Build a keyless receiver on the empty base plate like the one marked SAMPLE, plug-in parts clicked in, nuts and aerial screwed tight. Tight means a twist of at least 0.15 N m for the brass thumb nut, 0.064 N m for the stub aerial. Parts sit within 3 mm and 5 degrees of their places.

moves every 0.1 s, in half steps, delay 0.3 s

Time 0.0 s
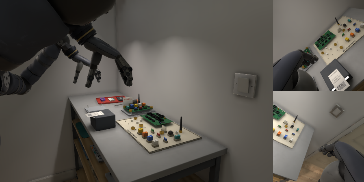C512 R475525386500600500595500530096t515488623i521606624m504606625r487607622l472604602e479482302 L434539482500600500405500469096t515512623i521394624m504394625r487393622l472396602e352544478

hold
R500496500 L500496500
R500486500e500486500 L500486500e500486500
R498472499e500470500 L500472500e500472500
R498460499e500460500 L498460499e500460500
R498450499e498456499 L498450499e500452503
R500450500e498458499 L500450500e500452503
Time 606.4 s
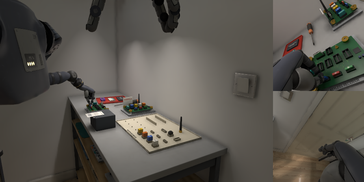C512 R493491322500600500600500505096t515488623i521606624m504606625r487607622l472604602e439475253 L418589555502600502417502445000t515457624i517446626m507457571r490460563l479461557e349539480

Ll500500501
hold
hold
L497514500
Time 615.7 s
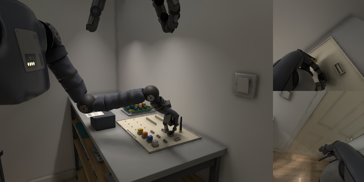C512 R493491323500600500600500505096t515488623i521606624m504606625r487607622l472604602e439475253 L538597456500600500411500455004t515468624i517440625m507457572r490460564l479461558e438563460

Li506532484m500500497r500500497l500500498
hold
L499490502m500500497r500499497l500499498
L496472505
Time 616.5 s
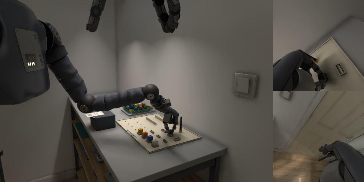C512 R493491323500600500600500505096t515488623i521606624m504606625r487607622l472604602e439475253 L537593456500600500411500455004t515467624i516440625m507456565r491459557l479460552e437563462

L432480574m500499499r500498499l500499499
L430484575
L430486572
L430488572500502500500
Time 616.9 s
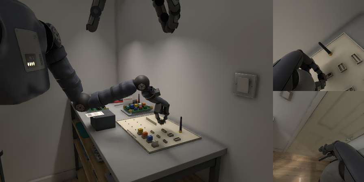C512 R493491323500600500600500505096t515488623i521606624m504606625r487607622l472604602e439475253 L526586467501600500411501455005t515467624i516440625m507455563r490459557l479460552e429564470

L430490575e426480552
L430494575
L430496575
L429496574
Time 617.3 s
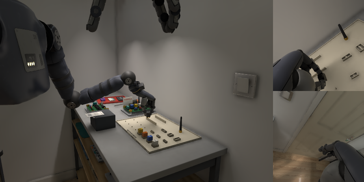C512 R493491323500600500600500505096t515488623i521606624m504606625r487607622l472604602e439475253 L509582485501600500410501456005t515467624i516440625m507455563r490457556l478459551e409561483

L429496574
L429498574502500501500
L430498575
L430498575
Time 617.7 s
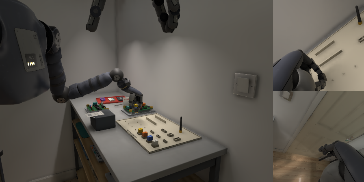C512 R493491323500600500600500505096t515488623i521606624m504606625r487607622l472604602e439475253 L493581502501600500410501456005t515467624i516440625m507455563r490457556l478459551e391556490

L429502574
L429504574
L430504572
L429504574
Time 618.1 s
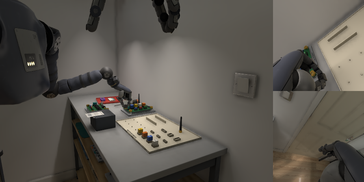C512 R493491323500600500600500505096t515488623i521606624m504606625r487607622l472604602e439475253 L477581518500600500410501456005t515467624i516440625m507455563r490457556l478459551e377550491

L430506575500502500500
L430508575
L432512574502500501500
L430516572
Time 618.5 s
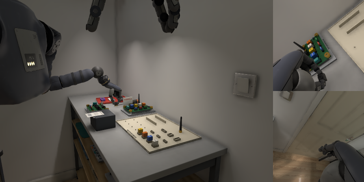C512 R493491323500600500600500505096t515488623i521606624m504606625r487607622l472604602e439475253 L461582535501600500410501456005t515467624i516440625m507455563r490457556l478459551e367544491

L440520563
L456524545
L475520526
L490510510t505470486
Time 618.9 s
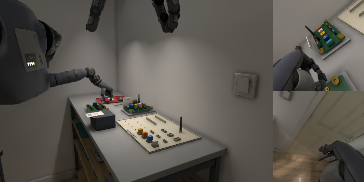C512 R493491323500600500600500505096t515488623i521606624m504606625r487607622l472604602e439475253 L445585551500600501410500457005t515467624i516440625m507455563r490457556l478459551e362541491

L499500502
hold
L500500500
L500504500500502497500
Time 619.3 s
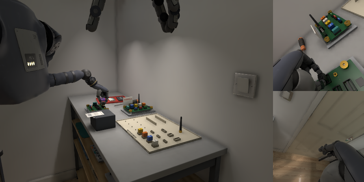C512 R493491323500600500600500505096t515488623i521606624m504606625r487607622l472604602e439475253 L441588556500600501410500457005t515467624i516440625m507455563r490457556l478459551e362541491

L497506500500502493500
L497508500
L500508500500500497500
hold
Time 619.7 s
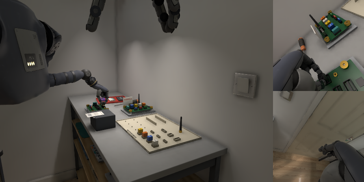C512 R493491323500600500600500505096t515488623i521606624m504606625r487607622l472604602e439475253 L441588556502600501409502458005t516467624i516440625m507455563r490457556l478459551e362541490

hold
hold
L498506499t505468485i506534482
L497512500
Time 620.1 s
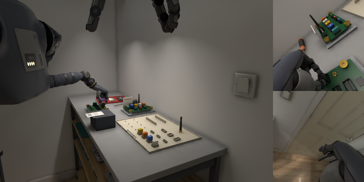C512 R493491323500600500600500505096t515488623i521606624m504606625r487607622l472604602e439475253 L441590556504600501409504458005t516467624i516440625m507455563r490457556l478459551e362542490

hold
hold
L500504500500500500500
hold
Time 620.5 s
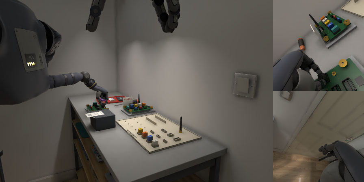C512 R493491323500600500600500505096t515488623i521606624m504606625r487607622l472604602e439475253 L441591556504600501409504458005t516467624i516440625m507455563r490457556l478459551e362542489

Lt505466484i507535481
L497508500t505465483i507536480
L497512500
L497516500
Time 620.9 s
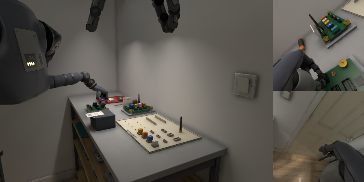C512 R493491323500600500600500505096t515488623i521606624m504606625r487607622l472604602e439475253 L441591556504600501409504458005t516467624i516440625m507455563r490457556l478459551e362542489

L494518501
L494518501
hold
hold
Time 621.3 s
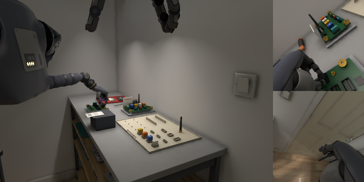C512 R493491322500600500600500505096t515488623i521606624m504606625r487607622l472604602e439475253 L440591556505600502409505458005t516467624i516440625m507455563r490457556l478459551e362543489

L496518499t506462480i509539476
L494520501t506460478i509542474
L493522500
L494520501i510543473
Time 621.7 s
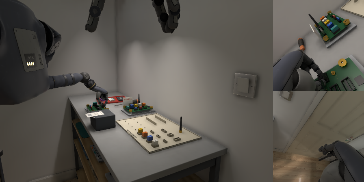C512 R493491322500600500600500505096t515488623i521606624m504606625r487607622l472604602e439475253 L440591556505600502409505458005t516467623i516440625m507455563r490457556l478459551e362543489

L494520501
hold
hold
L499510502
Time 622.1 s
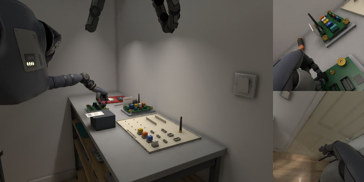C512 R493491322500600500600500505096t515488623i521606624m504606625r487607622l472604602e439475253 L440592555505600502409505458003t516465623i515438625m507455563r490457556l478459551e362543489

L502500501t504471486i507536481
L502500501t501489497i502513496
Lt500501500i500499500
Lt500501500i499497500
Lt500502499i499496500
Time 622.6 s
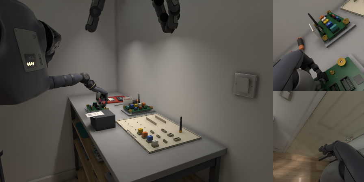C512 R493491323500600500600500505096t515488623i521606624m504606625r487607622l472604602e439475253 L440592555504600501409504458004t516466623i516439625m507455562r490457556l478459551e362543489

Lt500503500i500496500
Lt500505501m500501505r500502504l500500503
Li500499500m500502507r500501504l500501503
L500498500t500503501m499502507r500502507l501502506
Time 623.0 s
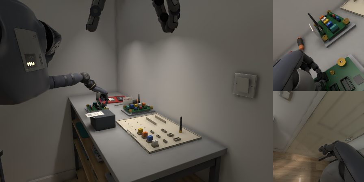C512 R493491323500600500600500505096t515488623i521606624m504606625r487607622l472604602e439475253 L440592555504600501409504458008t515468623i515435626m507455562r490457556l478459551e362543489

L500496500m499501506l500501504
L502492501t500505501i500497500m500500505r500500503l500500503
L504478498t500506500i500495500m500500502r500500502l500500502
L507464490m500499502r500500502
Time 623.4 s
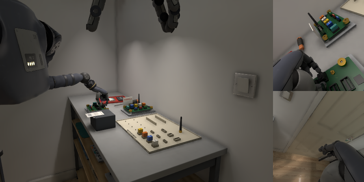C512 R493491323500600500600500505096t515488623i521606624m504606625r487607622l472604602e439475253 L440592555504600501409504458013t515473624i515432626m507457569r490459561l478460554e362543489

L522458461
L539460432r500500501l501500501
L550468417r500500501
L555478411499500502500
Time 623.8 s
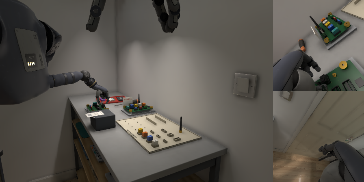C512 R493491323500600500600500505096t515488623i521606624m504606625r487607622l472604602e439475253 L442586554504600501409504458021t515479624i515428626m506457573r490459565l478460558e361541489

L557486408
L556488407l500501501
L554490408499500502500
L556492407e537532491
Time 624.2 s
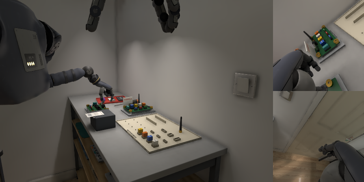C512 R493491323500600500600500505096t515488623i521606624m504606625r487607622l472604602e439475253 L453580535503600501409503458022t515479624i515427626m506456574r490459566l479460559e361544486

L557494408
L557496408500498500500
L556498407
L556500407499500502500
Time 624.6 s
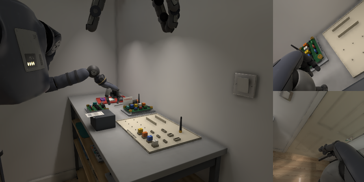C512 R493491323500600500600500505096t515488623i521606624m504606625r487607622l472604602e439475253 L466578515503600501410503457022t515479624i515427626m506456574r490460566l479461560e369551484

L557500408
L557502408
L556504407
L554504408499500502500
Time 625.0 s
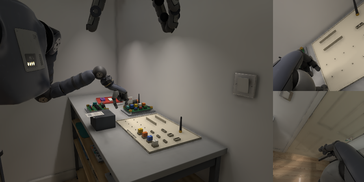C512 R493491323500600500600500505096t515488623i521606624m504606625r487607622l472604602e439475253 L478578494502600501410502457022t515479624i515427626m506456574r490460566l479461560e382558482

L554506408
L556508407
L556512407499498502500
L556516409
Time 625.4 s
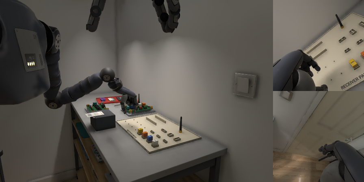C512 R493491323500600500600500505096t515488623i521606624m504606625r487607622l472604602e439475253 L491578474501600501410501456022t515479624i515427626m506456574r490460566l479461560e399565475

L555520411
L551526413
L538532433e537500475
L524532458e522494504
